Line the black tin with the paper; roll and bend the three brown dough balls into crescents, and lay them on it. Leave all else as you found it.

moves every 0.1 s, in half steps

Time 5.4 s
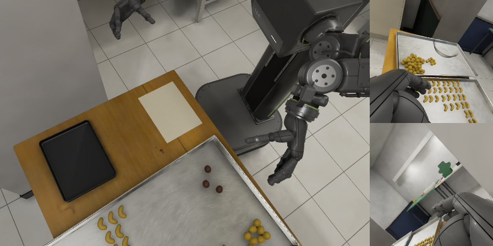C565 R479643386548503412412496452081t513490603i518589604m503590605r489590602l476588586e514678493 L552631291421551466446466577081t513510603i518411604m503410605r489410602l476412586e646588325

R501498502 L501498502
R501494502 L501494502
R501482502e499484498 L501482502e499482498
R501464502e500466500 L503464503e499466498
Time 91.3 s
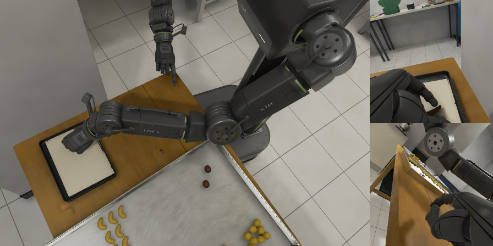C565 R505702386506590457512457411000t527565580i524592602m504534554r492532549l482532546e499643493 L434700325466587535569498573004t515472605i516447606m505464562r492466555l482467550e541664326

Li502507499
hold
hold
hold
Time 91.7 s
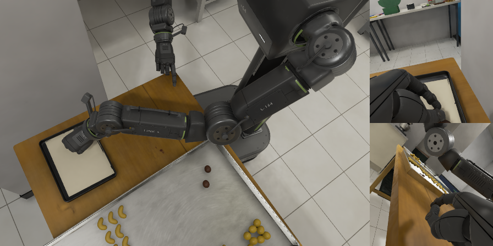C565 R505702386506590457512457411000t527565580i524592602m504534554r492532549l482532546e499643493 L434700325466587535569498573000t517467605i518454605m505464562r492466555l482467550e541664326

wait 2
L503498500500496500500
L503500503500490500500
L506502505502484501500
L508504507499480502500
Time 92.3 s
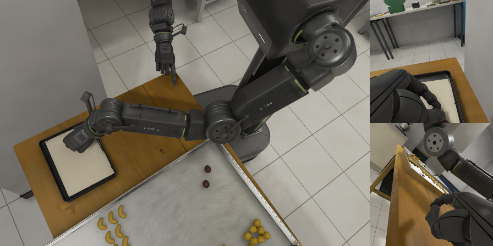C565 R505702386506590457512457411000t527565580i524592602m504534554r492532549l482532546e499643493 L434700325464587533564498577000t517467605i518454605m505464562r492466555l482467550e541665327

L506506505499482502500
L505508504500488500500
L503508503
L503508500
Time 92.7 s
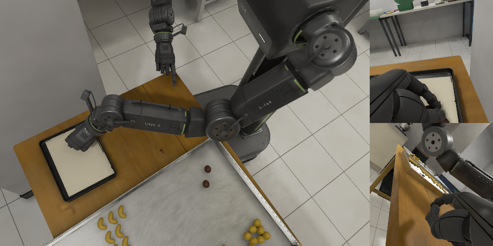C565 R505702386506590457512457411000t527565580i524592602m504534554r492532549l482532546e499643493 L434701326462587530558498581000t517467605i518454605m505464562r492466555l482467550e541666330

hold
hold
hold
Li500493501
Li499493501
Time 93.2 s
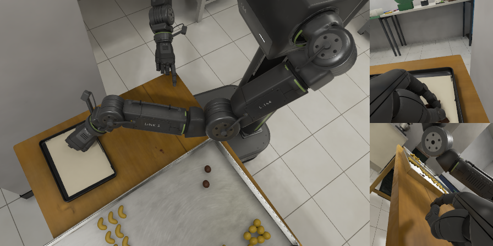C565 R505702386506590457512457411000t527565580i524592602m504534554r492532549l482532546e499643493 L434702326462587530558498581000t518467605i518451606m505464562r492466555l482467550e541666330

Li499493500
Li500493500
Li500493500
Lt499501500i500491500
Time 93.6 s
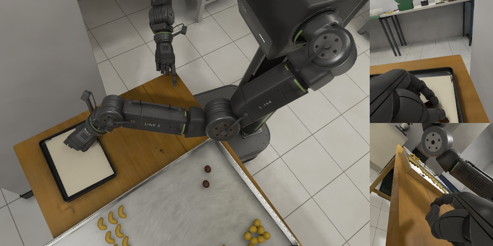C565 R505702386506590457512457411000t527565580i524592602m504534554r492532549l482532546e499643493 L434702326462587530558498581000t518466605i517444606m505464562r492466555l482467550e541666330

Li500491500
Li500490500
hold
hold
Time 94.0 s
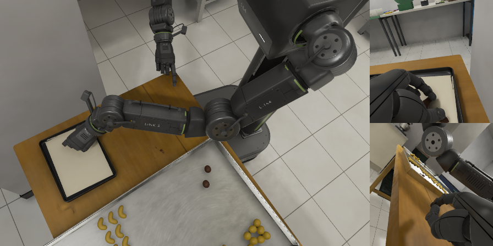C565 R505702386506590457512457411000t527565580i524592602m504534554r492532549l482532546e499643493 L434702326462587530558498581004t518466605i517435606m505464562r492466555l482467550e541666330

hold
hold
Li500493500
hold
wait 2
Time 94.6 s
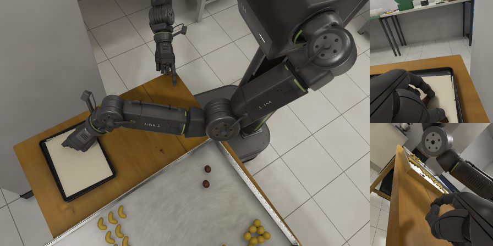C565 R505702386506590457512457411000t527565580i524592602m504534554r492532549l482532546e499643493 L434702326462587530558498581007t518466605i517429606m505464562r492466555l482467550e541666330

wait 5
L501496498
L504490498
L505478497
L511464494
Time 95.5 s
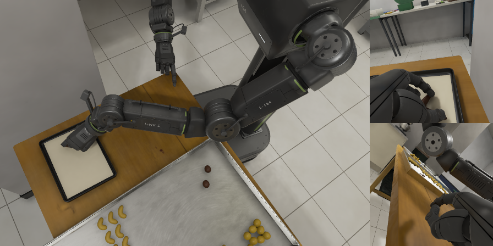C565 R505702386506590457512457411000t527565580i524592602m504534554r492532549l482532546e499643493 L434701326462587530558498581009t517467605i517428606m505464562r492466555l482467550e541666329

L522446487
L536436481e523504459
L533452484e521502460
hold
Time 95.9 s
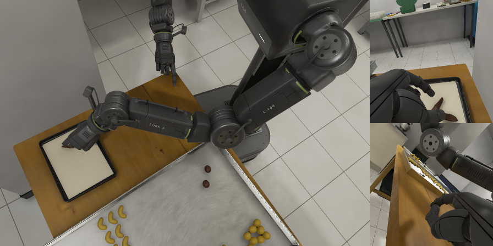C565 R505702386506590457512456411000t527565580i524592602m504534554r492532549l482532546e499644493 L439691323461587530558498581009t517467605i517428606m505464562r492466555l482467550e544667324

L508492497
L503498500500500500500
hold
L503498500
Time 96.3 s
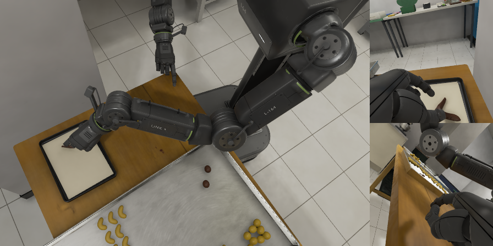C565 R505702386506590457512457411000t527565580i524592602m504534554r492532549l482532546e499644493 L439690323462587530558498581009t517467605i517428606m505464562r492466555l482467550e545667323

L504498498
L561492473503504503500e553514448
L639484438506508505500e629534398
L686482421508512507500e678536382
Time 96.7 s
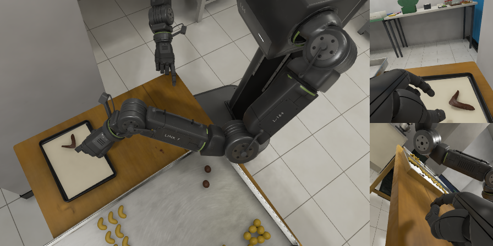C565 R505702386506590457512456411000t527565580i524592602m504534554r492532549l482532546e499644493 L453689316460586532560498580009t517467605i517427606m505464562r492466555l482467550e554669315

L686486426506514505500e680520400
L666492438505514504500
L649498442505512504500
L643500442505512504500e658474449
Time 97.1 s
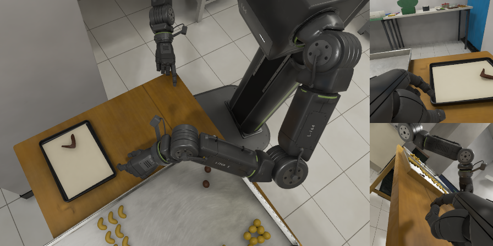C565 R505702386506590457512457411000t527565580i524592602m504534554r492532549l482532546e499644493 L482688305460584538566498575009t517467605i517427606m505464562r492466555l482467550e584671300

L645498440506510505500
L646498442506510505500
L646498442505510504500
L644498445505512504500e653394477
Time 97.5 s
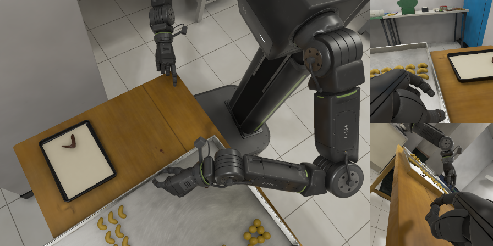C565 R505702386506590457512457411000t527565580i524592602m504534554r492532549l482532546e499644493 L507688294460581542570497571009t517467605i517427606m505464562r492466555l482467550e613661293

L640496447505512504500e640394495
L620494454503510505500
L594496462502508504500
L559496475
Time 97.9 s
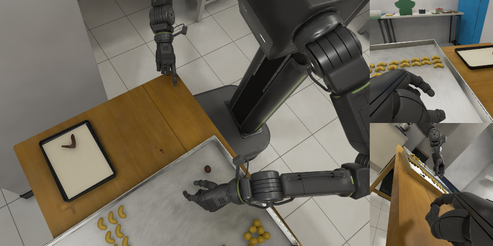C565 R505702386506590457512457411000t527565580i524592602m504534554r492532549l482532546e499643493 L527687287460579547574498567009t517467605i517427606m505464562r492466555l482467550e635647294

L530498487
hold
hold
hold
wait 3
